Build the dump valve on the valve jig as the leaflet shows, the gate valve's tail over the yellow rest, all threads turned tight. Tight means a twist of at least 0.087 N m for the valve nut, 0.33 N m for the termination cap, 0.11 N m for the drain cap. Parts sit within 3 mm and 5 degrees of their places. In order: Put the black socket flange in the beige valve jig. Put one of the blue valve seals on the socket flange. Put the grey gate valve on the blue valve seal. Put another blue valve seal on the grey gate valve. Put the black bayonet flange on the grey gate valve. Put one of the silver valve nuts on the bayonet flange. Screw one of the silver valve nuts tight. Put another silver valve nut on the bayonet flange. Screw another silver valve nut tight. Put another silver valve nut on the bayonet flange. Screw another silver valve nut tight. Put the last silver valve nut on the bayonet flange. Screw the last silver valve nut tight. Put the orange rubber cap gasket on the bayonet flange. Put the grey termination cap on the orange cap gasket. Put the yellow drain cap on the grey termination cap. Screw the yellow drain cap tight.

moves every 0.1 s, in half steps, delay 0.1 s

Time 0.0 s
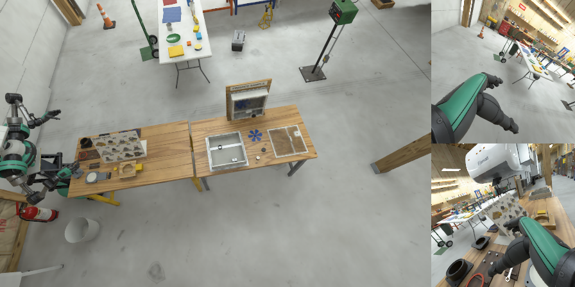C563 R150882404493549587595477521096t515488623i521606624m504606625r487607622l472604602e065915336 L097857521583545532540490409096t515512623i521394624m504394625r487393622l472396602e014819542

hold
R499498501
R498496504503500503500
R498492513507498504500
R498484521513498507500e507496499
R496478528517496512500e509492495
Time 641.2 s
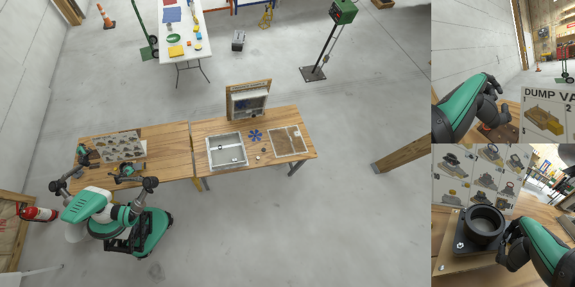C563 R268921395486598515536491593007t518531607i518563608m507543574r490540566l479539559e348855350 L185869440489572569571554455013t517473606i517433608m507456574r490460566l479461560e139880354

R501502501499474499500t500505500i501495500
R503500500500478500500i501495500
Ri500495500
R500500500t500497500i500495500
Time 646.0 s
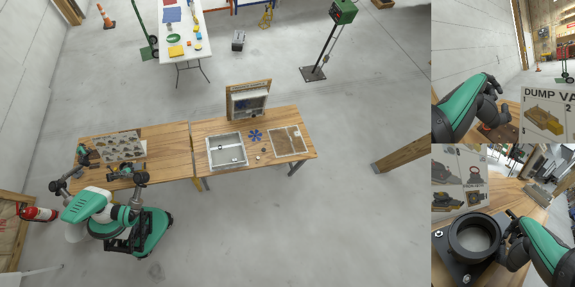C563 R269921395497598519580491559007t517531606i518563608m506544574r490540566l478539559e330853359 L185869440489572569571554455013t517473606i517433608m507456574r490460566l479461560e139880354

R503498503501428501500
R503498503501412501500
R503498503501420501500e587518453
R501498501501438501500
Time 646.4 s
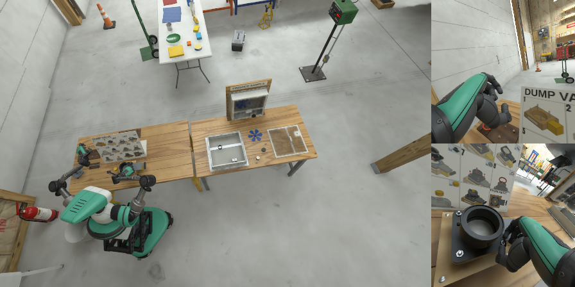C563 R269921395488598515543492590007t517531606i518563608m506544574r490540566l478540559e342854353 L185869440489572569571554455013t517473606i517433608m507456574r490460566l479461560e139880354

R500498500501466501500
R500498500501488501500
hold
R500500500
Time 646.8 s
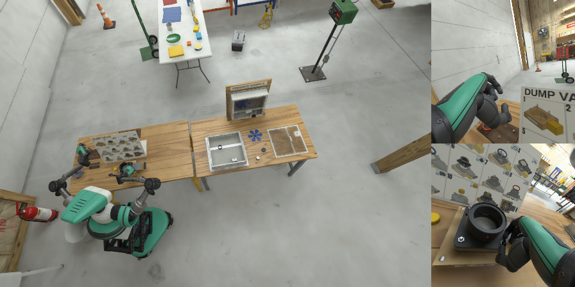C563 R268921395485598513523491597007t517531606i518563608m506544574r490540566l478540559e352856347 L185869440489572569571554455013t517473606i517433608m507456574r490460566l479461560e139880354

R500500500500500500500
hold
R500500500500512500500
R499500499500532500500
R497502497499546499500e445484533
R497502497499552499500
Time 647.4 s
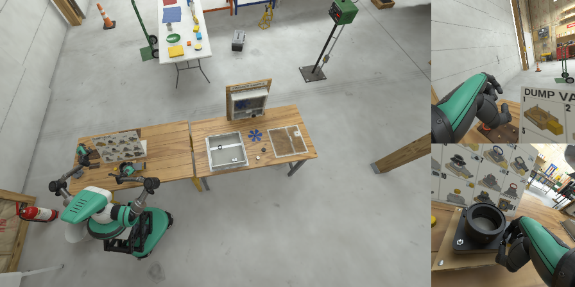C563 R269921395486598514533491594007t517531606i518563608m506544574r490540566l478540559e349855349 L185869440489572569571554455013t517473606i517433608m507456574r490460566l479461560e139880354

R499502499500542500500
hold
R501500499500506500500
R501500499
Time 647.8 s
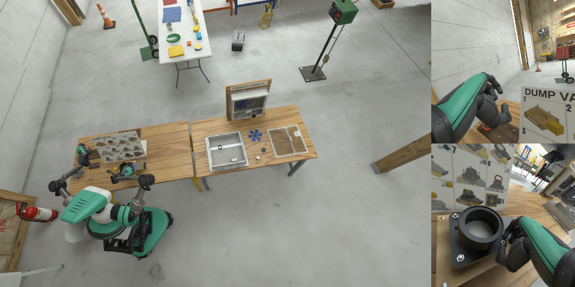C563 R268921395490598517557491581008t517531606i518563608m506544574r490540566l478540559e340854354 L184869440489572569571554455013t517473606i517433608m507456574r490460566l479461560e139880354

hold
hold
R500500500499500499500t500502500i500496499
Rt500505500i500494499
hold
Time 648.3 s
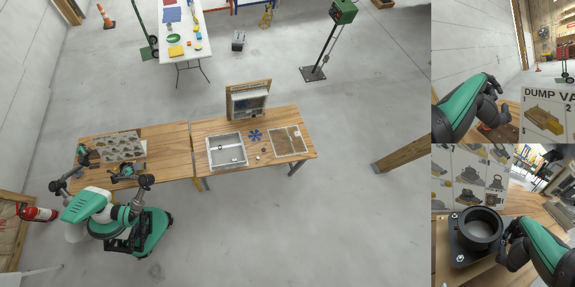C563 R269921395491598517558492581006t517532606i518561608m506543574r490540566l478540559e340854355 L185869440489572569571554455013t517473606i517433608m507456574r490460566l479461560e139880354

Ri500495500
Ri500495500
R500500500500498500500i501495500
Rt500498500i500499499
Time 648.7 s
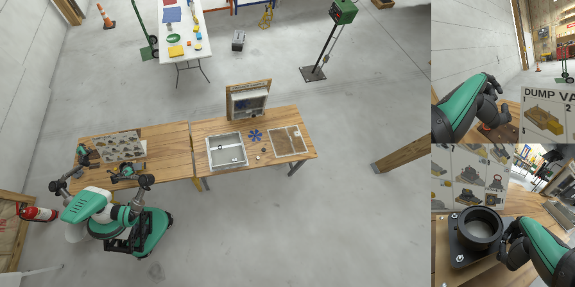C563 R269921395491598517558492581000t517535606i518556609m506544574r490540566l478540559e340854355 L185869440489572569571554455013t517473606i517433608m507456574r490460566l479461560e139880354

Rt501505497i502493495m500500499r500500499
Rt502512493i503488492m500500497r500500497l501500498
Ri502488493
Rt502513494m500500497r500500497l501500497
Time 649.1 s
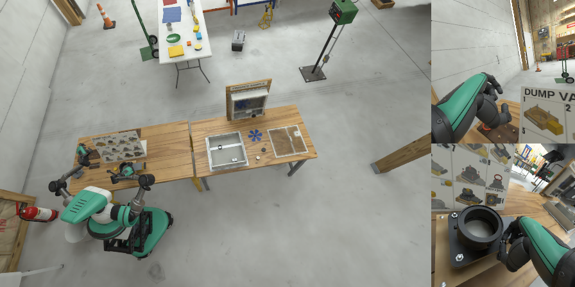C563 R269921395491598516557492582000t517536606i519554608m506544572r491540563l479540558e340854354 L185869440489572569571554455013t517473606i517433608m507456574r490460566l479461560e139880354

Rt502513493i503487492m500500497r500500497
R499500501500502500500t502514492m500500497l500500498
R499500501500512500500i503486491m500500497r499500497l500500498
R499500499500522500500t502515491i503486490m500500497l500500498e471494511
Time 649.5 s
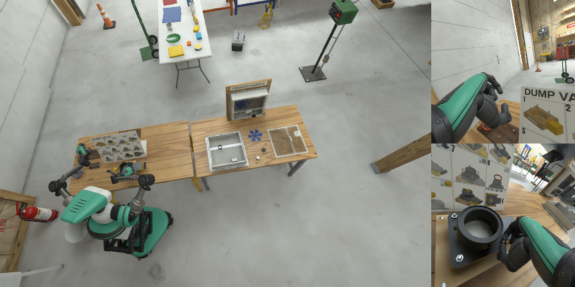C563 R269921395491598517560492580000t517536606i519554608m506544568r490540560l479540555e339854355 L185869439489572569571554455013t517473606i517433608m507456574r490460566l479461560e139880354

R497500500500528500500t503516491i504485490m500500497r500500497l500501498
R499500499500530500500t503516490i504485489m500500497r500501498l500501498
R499502499500530500500t503517490i504484489m500500497r500501498l500501498
R499502499499530499500m500501498l500501498
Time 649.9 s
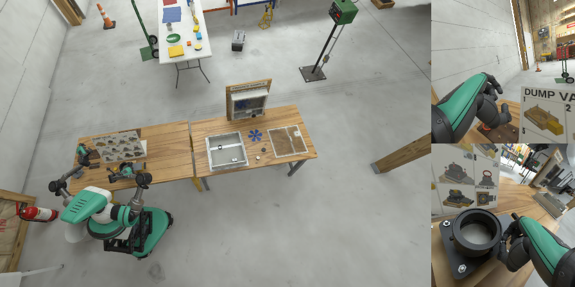C563 R269921395495598518575492566000t517536606i519554608m506544565r490541558l478541553e333853358 L185869440489572569571554455013t517473606i517433608m507456574r490460566l479461560e139880354

R497502500499528499500e469496511
R497502500500526500500m500501499r500501499e469488505
R499502499500518500500
hold
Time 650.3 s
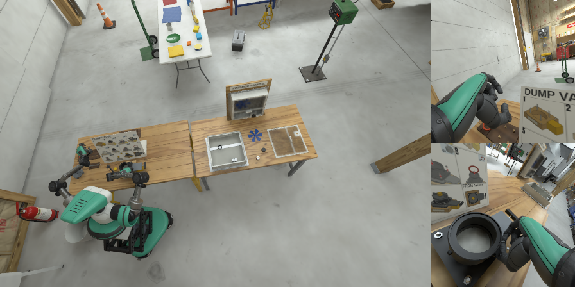C563 R269921395498598519585492552000t517536606i519554608m506545563r490542556l478541551e327852359 L185869440489572569571554455013t517473606i517433608m507456574r490460566l479461560e139880354

Rr500502499
hold
Rt503513493i503488492r500501500
Rt501505498i501495498r500499500
Rt500499500i500501500
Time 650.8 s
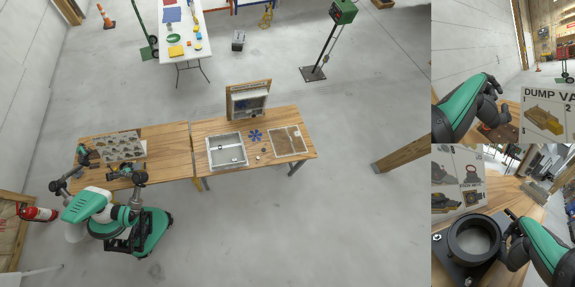C563 R269921395498598519586492551000t517536606i519554608m506545563r490543556l478541551e327852359 L185869440489572569571554455013t517473606i517433608m507456574r490460566l479461560e139880354

Rt500498500r500499500
Rt500497500i500502500
R499500499t500497501i500502500
Rt500494502i499508500m500499503r500499503l501499502
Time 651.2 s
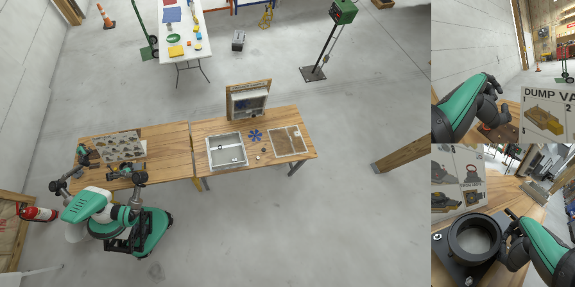C563 R269921395498598518586492551002t517534606i519556608m506545563r491542556l478541551e327852359 L185869440489572569571554455013t517473606i517433608m507456574r490460566l479461560e139880354

Ri499507499m500500506r500499505l501498505
Rt501497500m500500506r499499505l501498506
Rt501501500m500500506r499499506l501499505
R501502501t501502499m500499505r499500505l501500504
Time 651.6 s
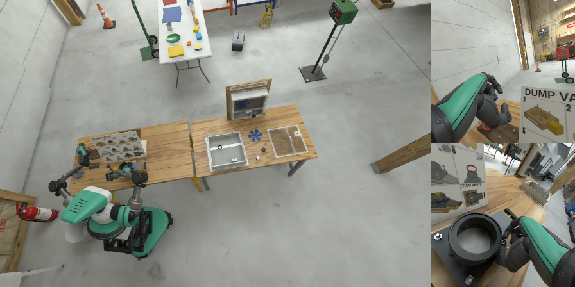C563 R268921395498598518586492551010t517529607i518563608m506545569r490540561l478539556e327852359 L185869439489572569571554455013t517473606i517433608m507456574r490460566l479461560e139880354

Rm500499505r500500504
Rt500501500
hold
hold
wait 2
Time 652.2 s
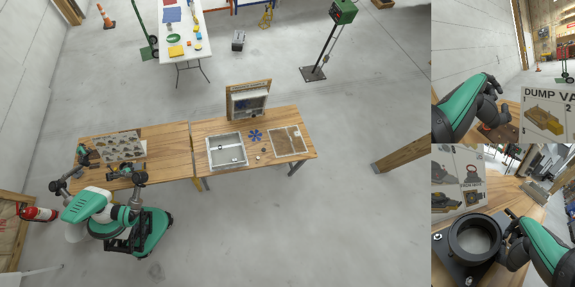C563 R269921395498598518586492551007t517531606i518563608m506543574r490540566l479540559e327852359 L185869440489572569571554455013t517473606i517433608m507456574r490460566l479461560e139880354

hold
R500500500500482500500
R501500501501460501500
R504500502501434501500e564494469
R504500502503420500500
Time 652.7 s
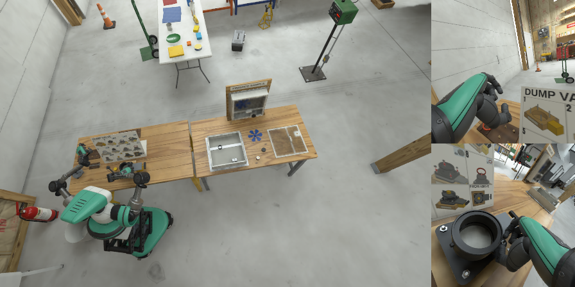C563 R268921395495598518574492566007t518532606i518563608m506543574r490540566l479540559e331852358 L184869440489572569571554455013t517473606i517433608m507456574r490460566l479461560e139880354

R504498502503426500500
R501500501501444501500
R500498503501470501500
R500498500
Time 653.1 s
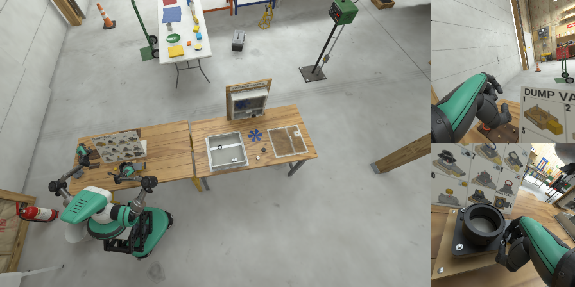C563 R269921395487598514537492593007t517531606i518563608m506543574r490540566l479540559e346853350 L185869440489572569571554455013t517473606i517433608m507456574r490460566l479461560e139880353

R500498500500498500500
hold
R500500500
hold
hold
